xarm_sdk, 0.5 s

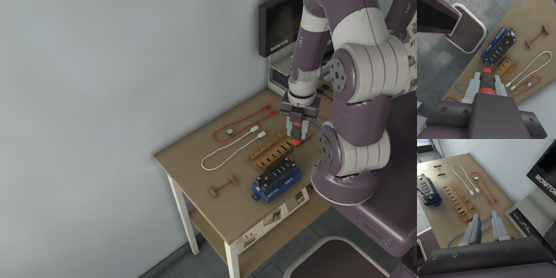R 409 -192 218, 52 53 -67, 84 -45 29, 26. L 288 72 216, 0 -1 -100, 88 48 0, 30. Base. Camera -156 618 940, 60 -34 -73, -59 -80 -11
right.set_servo_cartesian([408.6, -191.7, 218.2, 156.5, -42.7, 78.2])
right.set_gripper_position(237)
left.set_servo_cartesian([288.2, 71.9, 216.0, -180.0, 0.4, 118.6])
left.set_gripper_position(270)
base.move(0.0, 0.0, 0.0)

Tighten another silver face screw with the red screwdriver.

right.set_servo_cartesian([408.2, -191.8, 218.3, 156.6, -42.7, 78.2])
left.set_servo_cartesian([287.9, 71.6, 208.8, -180.1, 0.4, 130.6])
left.set_gripper_position(3)
